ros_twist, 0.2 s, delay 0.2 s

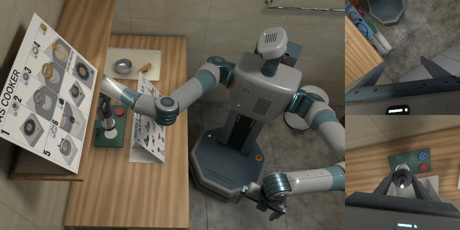R 485 -654 225, 0 0 -100, -99 -12 0, 66. L 646 160 347, 0 0 -100, 0 100 0, 128. Base. Camera 1101 -14 1505, -50 -22 -84, -45 89 4

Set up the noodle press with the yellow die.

right_twist: {linear: {x: -0.002, y: 0.000, z: -0.002}, angular: {x: 0.00, y: 0.00, z: -1.97}}
right_gripper: {position: 0.057}
left_twist: {linear: {x: 0.000, y: 0.000, z: 0.000}, angular: {x: 0.00, y: 0.00, z: 0.00}}
left_gripper: {position: 0.128}
cmd_vel: {linear: {x: 0.000, y: 0.000}, angular: {z: 0.00}}
